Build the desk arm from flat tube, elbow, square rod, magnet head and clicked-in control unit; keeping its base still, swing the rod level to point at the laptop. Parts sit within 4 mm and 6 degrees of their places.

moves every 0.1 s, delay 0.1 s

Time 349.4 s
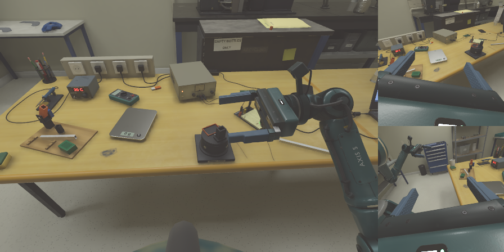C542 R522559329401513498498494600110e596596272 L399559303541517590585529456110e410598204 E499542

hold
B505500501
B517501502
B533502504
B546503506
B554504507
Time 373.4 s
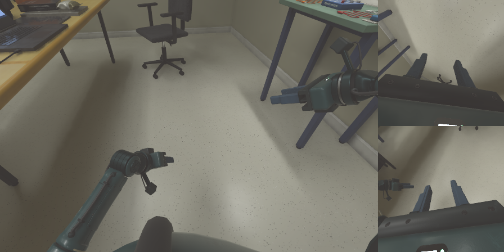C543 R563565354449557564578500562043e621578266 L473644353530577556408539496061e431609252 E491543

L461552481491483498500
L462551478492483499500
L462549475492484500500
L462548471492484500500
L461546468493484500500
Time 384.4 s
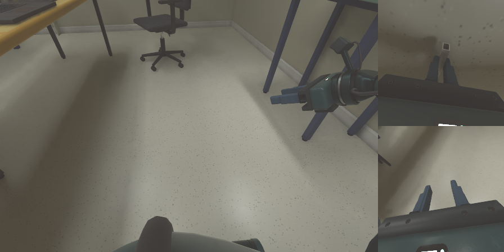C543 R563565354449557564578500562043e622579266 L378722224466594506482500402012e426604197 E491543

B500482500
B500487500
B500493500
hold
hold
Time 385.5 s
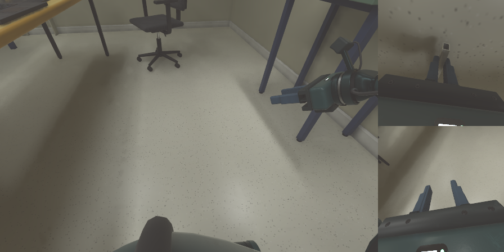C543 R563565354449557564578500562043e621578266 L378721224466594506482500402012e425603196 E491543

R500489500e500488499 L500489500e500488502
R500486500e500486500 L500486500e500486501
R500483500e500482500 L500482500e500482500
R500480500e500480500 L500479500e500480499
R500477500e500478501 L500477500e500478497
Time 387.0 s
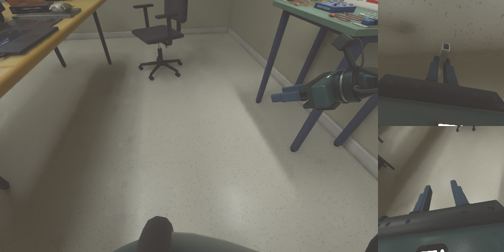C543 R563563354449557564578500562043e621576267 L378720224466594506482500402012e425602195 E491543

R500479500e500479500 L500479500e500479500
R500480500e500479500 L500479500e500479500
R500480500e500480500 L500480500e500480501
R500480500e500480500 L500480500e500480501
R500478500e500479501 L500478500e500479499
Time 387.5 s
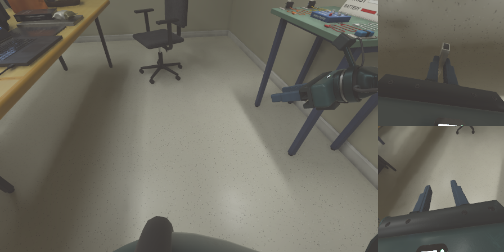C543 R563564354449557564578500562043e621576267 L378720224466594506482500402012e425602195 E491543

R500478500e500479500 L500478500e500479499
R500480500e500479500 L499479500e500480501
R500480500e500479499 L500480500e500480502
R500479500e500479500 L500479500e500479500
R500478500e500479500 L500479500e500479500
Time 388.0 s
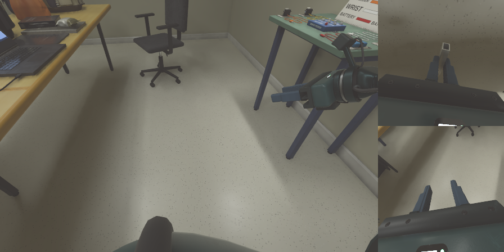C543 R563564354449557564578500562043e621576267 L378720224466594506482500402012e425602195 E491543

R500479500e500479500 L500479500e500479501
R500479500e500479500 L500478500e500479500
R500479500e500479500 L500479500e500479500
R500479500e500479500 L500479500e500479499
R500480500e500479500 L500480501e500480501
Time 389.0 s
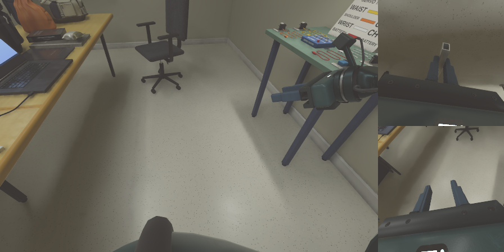C543 R563563354449557564578500562043e621576267 L378720224466594506482500402012e425602195 E491543

R500479500e500480500 L500479499e501480500
R500479500e500480500 L500480500e500480500
R500480500e500480500 L500480500e500480500
R500481500e500480500 L500480500e500480501
R500479500e500479500 L500479500e500479500
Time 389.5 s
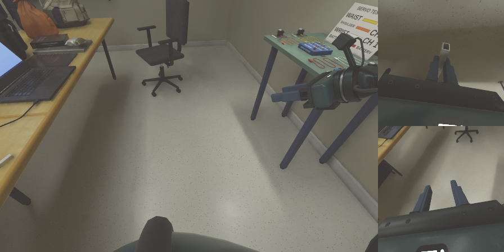C543 R563563354449557564578500562043e621576267 L378720224466594506482500402012e425602195 E491543

R500478500e500479500 L500479500e500479500
R500481500e500480499 L500481500e500480502
R500484500e499482497 L500484500e500482505
R500488500e499485497 L500487500e500485507
R500491500e499489498 L500490500e500489504
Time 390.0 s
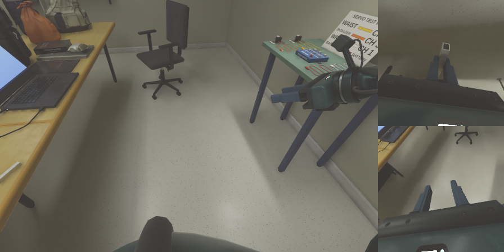C543 R563565354449557564578500562043e621577266 L378722224466594506482500402012e425603197 E491543

R500494500 L500494500e500494500
hold
hold
hold
hold
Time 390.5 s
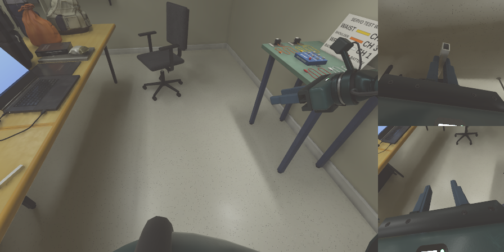C543 R563565354449557564578500562043e621579266 L378722224466594506482500402012e425604197 E491543

L502497517502505501500
L504495535505511503500
L506494552507516504500
L508492562509519505500
L510489567509521505500
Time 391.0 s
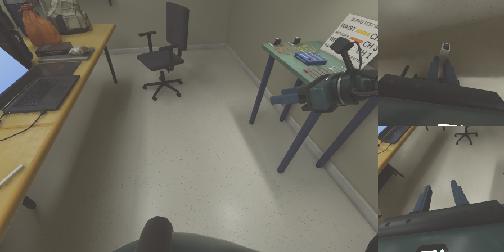C543 R563565354449557564578500562043e621578266 L380719243464591522461507408012e427606200 E491543

L512487567509521505500
L514485565510521506500
L516482564510520506500
L518479563510520507500
L519478561510520507500
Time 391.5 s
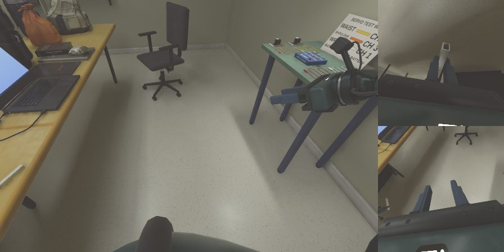C543 R563565354449557564578500562043e621578266 L388711278468581550429514432012e427609207 E491543

L522476560510520508500
L523473558510520508500
L525471556511520508500
L526469555511519509500
L528468552511519509500
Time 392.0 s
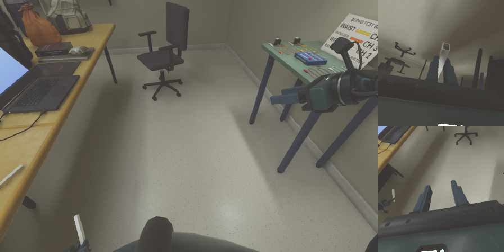C543 R563565354449557564578500562043e621578266 L401696309480565573407511465012e427610214 E491543

L530465551512519510500
L531463548512519510500
L534462546512519510500
L535461542512519511500
L537459540513519512500
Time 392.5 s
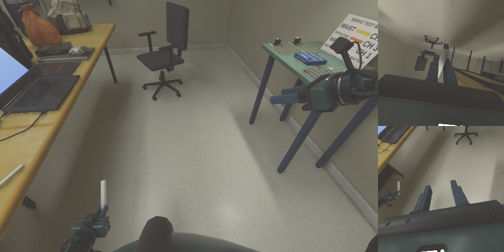C543 R563565354449557564578500562043e621578266 L419677334498545589400496500012e426611222 E491543

L539457538513519512500
L540456535513519513500
L541455531514518513500
L542454528515518514500e499499517
L544454525515518515500e498498518
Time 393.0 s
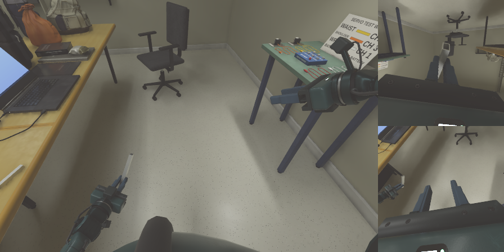C543 R563565354449557564578500562043e621578266 L440653352521525594410467529012e424611231 E491543

L545454522515518515500e495497519
L545454518516519516500e493496520
L546453514517519517500
L548453510517518517500
L549452507518518518500
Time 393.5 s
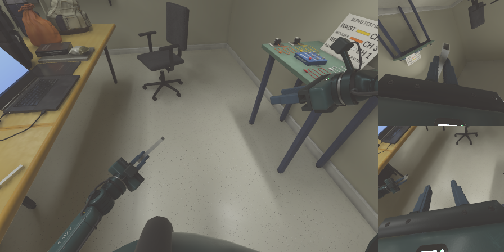C543 R563565354449557564578500562043e621578266 L465629361548509587438433540012e421608242 E491543

L549453502520518519500
L549455499521518520500
L547458495521517521500
L545460492521516521500
L543463489522516521500
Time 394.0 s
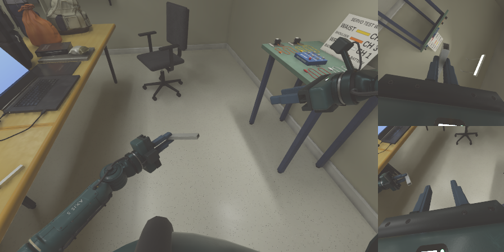C543 R563565354449557564578500562043e621578266 L491606360571502570481404522012e414601257 E491543

L540466487522515522500e488476533
L538469486522514522500e486470535
L536471484523514522500e486462539
L532474483523513522500e490462535
L529476483524512522500e498473526
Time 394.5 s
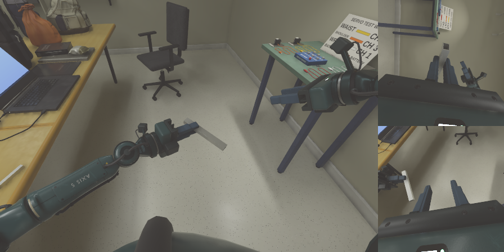C543 R563565354449557564578500562043e621578266 L511590353585510552523405480012e408584276 E491543

L526478484524510522500
L524479484524509522500
L520480486525508522500
L518482486526508522500
L516482487526507522500
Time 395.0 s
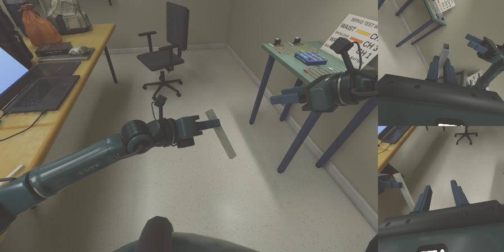C543 R563565354449557564578500562043e621579266 L523579345586524545550439438012e412578284 E491543

L513482489526506521500e507482516
L511482490525505520500e506481516
L508482491524504519500e507482514
L506485493520502515500e506485511
L504489495514501510500e504488508
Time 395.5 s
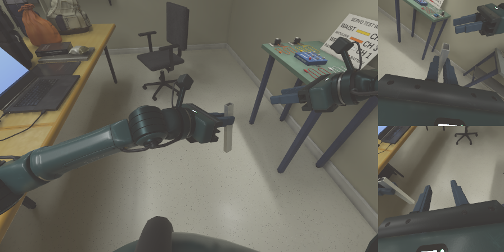C543 R563565354449557564578500562043e621579266 L528570340579534551557492418012e415569291 E491543

L502495498507501506500e502495504
Le502498502
L500500500
hold
hold
B500501503
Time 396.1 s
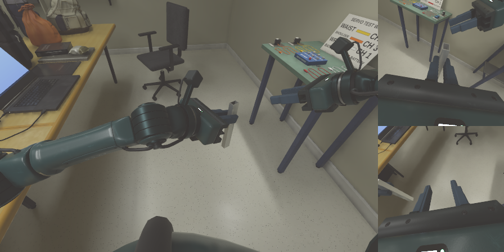C543 R563565354449557564578500562043e621578266 L529568339578535553556500417012e416568292 E491543

B501502510
B501503517
B502504524
B502506531
B502507538
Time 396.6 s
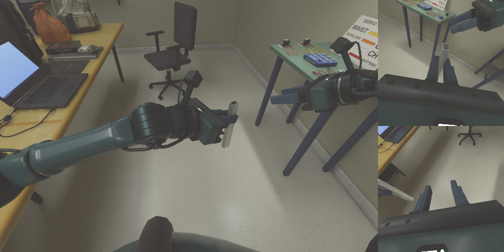C543 R563565354449557564578500562043e620578268 L529568340578535553556500417012e415568291 E491543

B502508544
B503509550
B504511556
B504512561
B504512565
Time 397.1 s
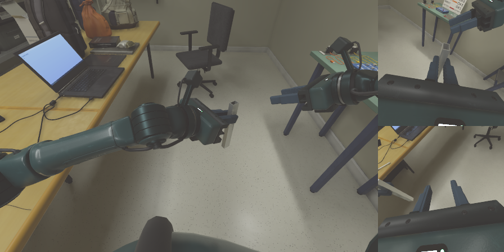C543 R563565354449557564578500562043e619578269 L529568339578535553556500417012e414568290 E491543

B504513570
B504514575
B504515578
B504515581
B505515582
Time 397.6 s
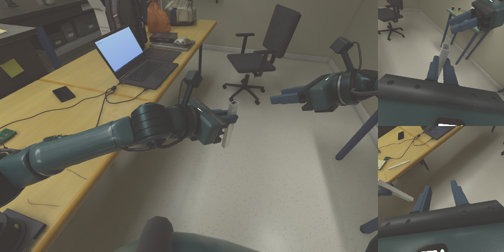C543 R563565354449557564578500562043e619578270 L529568339578535553556500417012e413568290 E491543

B505516584
B505516585
B504516586
B504516586
B505516584
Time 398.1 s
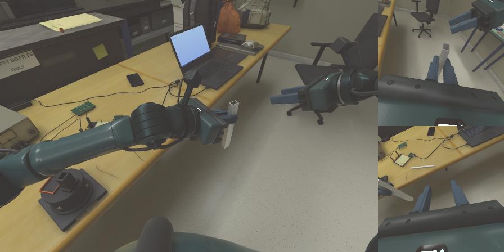C543 R563565354449557564578500562043e619578270 L529568339578535553556500417012e413568290 E491543

B505516584
B505515582
B504515580
B504515577
B504514573
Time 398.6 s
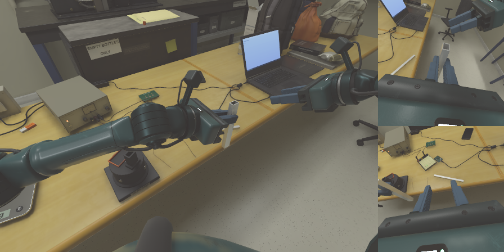C543 R563565354449557564578500562043e619578269 L529568339578535553556500417012e413568290 E491543

B504513568
B504511563
B504511559
B503510554
B503509548
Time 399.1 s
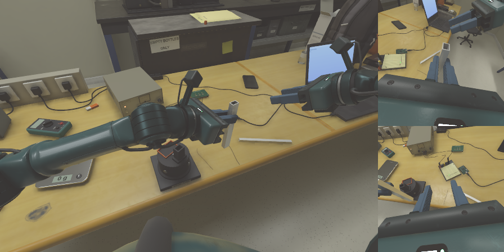C543 R563565354449557564578500562043e619578268 L529568339578535553556500417012e414568291 E491543

B502508542
R501500500 B502506536
B502505529
B502504521
B501503514
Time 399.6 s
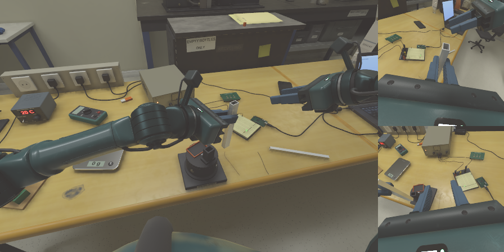C543 R563565354449557564578500562043e620578267 L529568339578535553556500417012e415568292 E491543

B500501507
hold
hold
hold
hold
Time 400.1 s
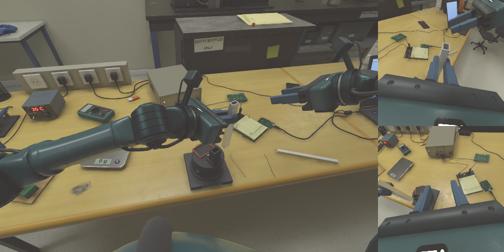C543 R563565354449557564578500562043e621578266 L529568340578535553556500417012e416568292 E491543

L495504504500499500500
L490508508501498500500
L487511511501498499500
L488511510
L492512507501499500500
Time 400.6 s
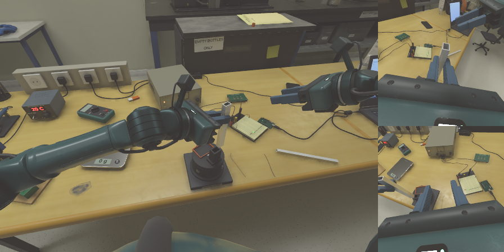C543 R563565354449557564578500562043e621578266 L524572343577533555558500419012e413569290 E491543

L496512503
L498508501500499500500
hold
L500500500
hold
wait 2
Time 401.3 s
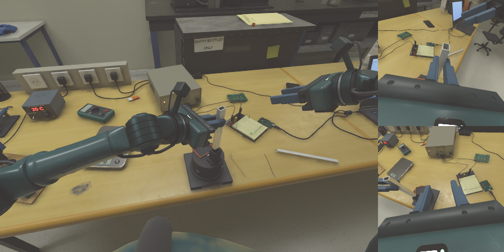C543 R563565354449557564578500562043e621578266 L523576344576533556559500419012e412572288 E491543

L501502500
L501504500500499500500
L500505500
L500505500
L500505500
L500505500
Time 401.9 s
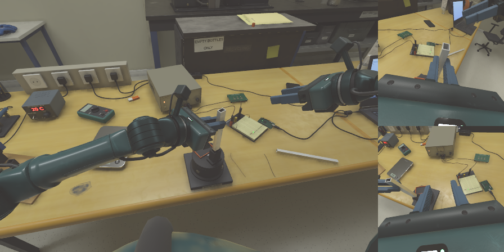C543 R563565354449557564578500562043e621578266 L523578344575534556560500420012e413574287 E491543

L500505500
L500506500
hold
hold
L500500500
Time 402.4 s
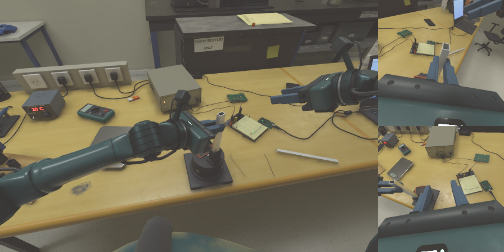C543 R563565354449557564578500562043e621578266 L523580344575534556560500420012e413575287 E491543

hold
L500501500
L500509500
L500517500e500507495
L500520500e500508494
L500519500e500508494
L500514500
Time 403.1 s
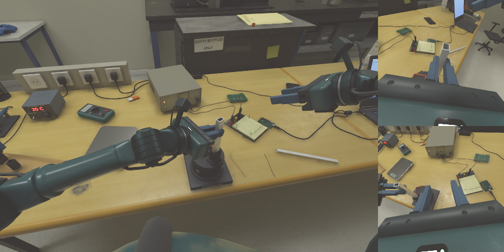C543 R563565354449557564578500562043e621579266 L523587344575534556560500420012e413578284 E491543

L500509500
L500504500
hold
hold
L500501500500500500500
L500500500500500500517
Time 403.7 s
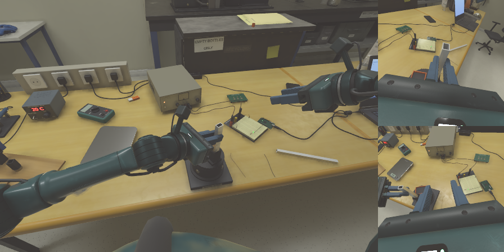C543 R563565354449557564578500562043e621579266 L523590344576533556560501420012e414580284 E491543

hold
hold
hold
hold
hold
L490495492
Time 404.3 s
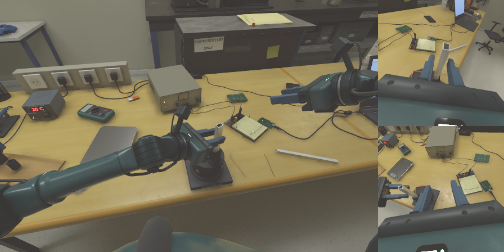C543 R563565354449557564578500562043e621579266 L523590344576533556560501420029e413580284 E491543

L477491486500500500518
L460493486501497502500
L449497491502494504500e460490475
L441501498503491506500e459487472
L436504504503490508500
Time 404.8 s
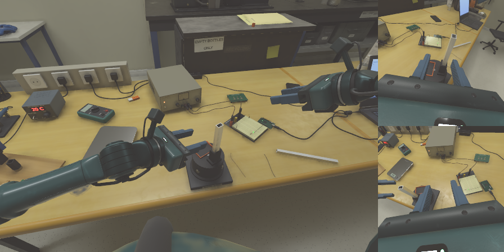C543 R563565354449557564578500563043e621579266 L501587339569535563566506425047e396576273 E491543

L435505506503489508500
L435505506503489508500e471491462
L434506506502488509500e473488463
L434507505502489509500e475482466
L434506505501489509500e477477468
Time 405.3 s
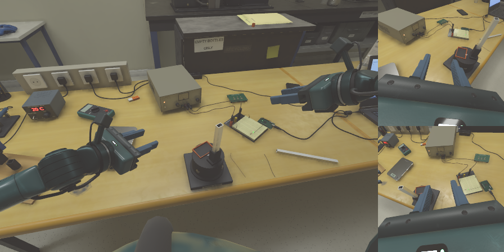C543 R563565354449557564578500562043e621579266 L466590341549541577577521440047e380568254 E491543

L434506505500489509500e480476469
L434506505500489509500e483476471
L434506505500489509500e486477473
L434505505499489508500e489477476
L434506504499489508500e491478478
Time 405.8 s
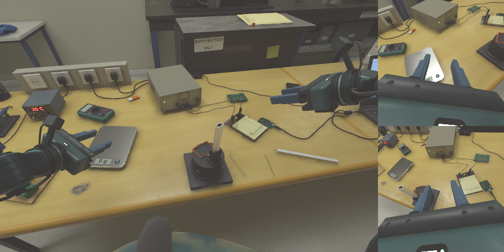C543 R563565354449557564578500562043e621579266 L431593343525548584583533456047e371555239 E491543

L435506504498490508500
L435506504498490509500
L435505503497490508500
L434506503497490508500
L434505503497490508500
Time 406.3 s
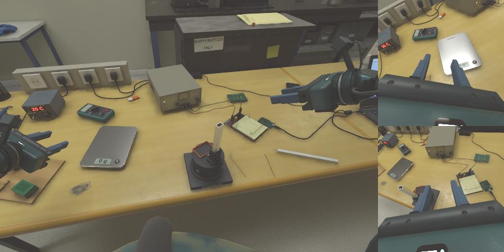C543 R563565354449557564578500562043e621578266 L395595344502553585585544470047e369547231 E491543

L435505503496490507500
L434505503495490507500
L434505502495490507500
L434506502495490507500
L435505502495490507500
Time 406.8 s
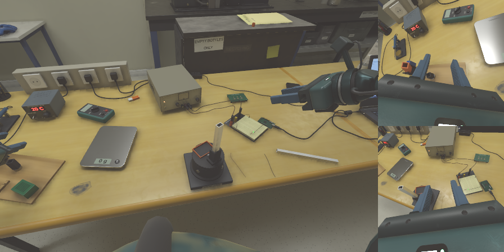C543 R563565354449557564578500562043e621578266 L360598345480559578583553481047e369546230 E491543

L436505503495491506500
L439506503495492505500
L455511507496494504500e503507521
L473515510498496502500
L488511508
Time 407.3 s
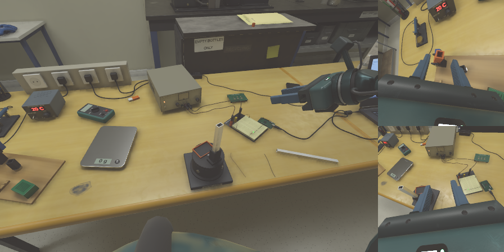C543 R563565354449557564578500562043e621578266 L334602348467563570581557487047e370549239 E491543

L496505503
hold
hold
hold
hold
L498505504500500501500
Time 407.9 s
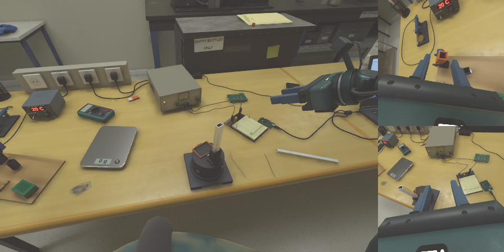C543 R563565354449557564578500562043e621578266 L332604348466563570581558488047e371550240 E491543

L495511508500501501500
L494514510500501501500
L493513510500501501500
L494513510500501501500
L494511509501501501500
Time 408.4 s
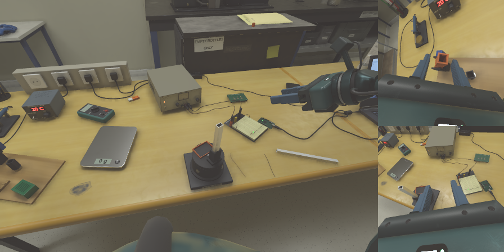C543 R563565354449557564578500562043e621578266 L329610353466562571580559486047e373555247 E491543

L497507505
L499503501
hold
hold
L500500500500500500460
L500500500500500500460
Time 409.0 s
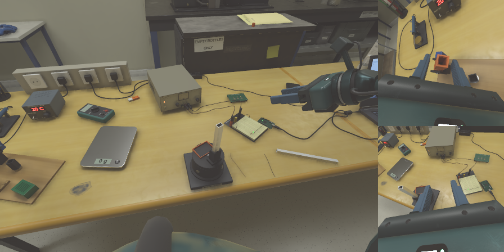C543 R563565354449557564578500562043e621578266 L329612355466561571579560486046e374556249 E491543

L500499500500500500460
L500500500500500500467
hold
hold
hold
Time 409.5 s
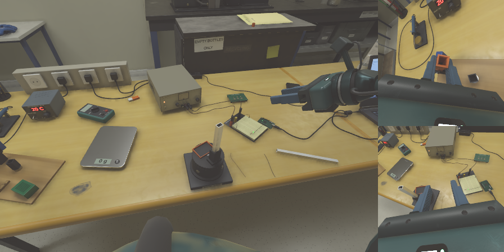C543 R563565354449557564578500562043e621578266 L329612355466561571579559486021e374556249 E491543

hold
L499487500
L499473501
L500463501
L503462500500501501500
L522467499500503501500
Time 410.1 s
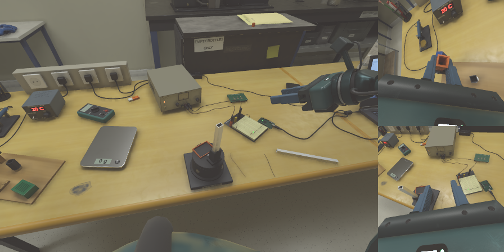C543 R563565354449557564578500562043e621578266 L329599354466562571579559486021e372551246 E491543

L543471497500505500500
L556478496500506500500
L561482495500507500500
L563485495500507500500
L563485495500507499500
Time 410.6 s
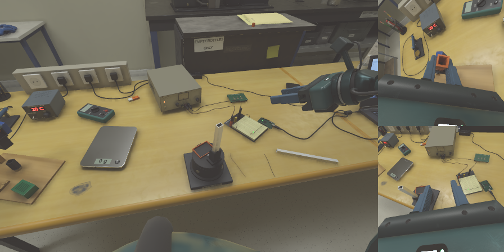C543 R563565354449557564578500562043e621578266 L357587353473561574577560478021e370546238 E491543

L564485495500508499500
L563485495501508500500
L563484495501507500500e501499507
L564485495500507499500e502501512
L563484496500507499500e503502517
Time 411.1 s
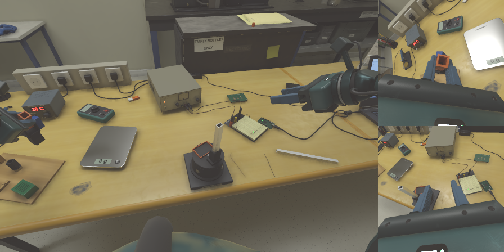C543 R563565354449557564578500562043e621578266 L390579350484561577573560468021e370546239 E491543

L563485496500507500500
L563484495500508500500
L562484495500508500500
L562484495500507500500
L562484495500507500500
